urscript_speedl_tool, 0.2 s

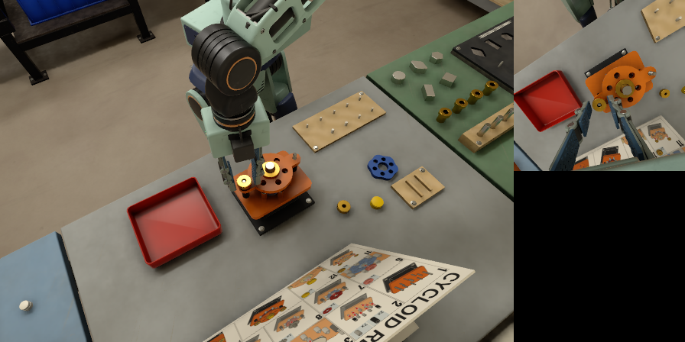R -49 545 328, 0 100 -1, 96 0 27, 38. Base. Camera 682, -3 85 53, 100 4 0

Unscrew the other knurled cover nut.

speedl(in_tool([0.003, -0.001, 0.003, 0.01, 0.00, -0.03]), a=5)
rq_move(255)
set_base([0.000, 0.000, 0.00])
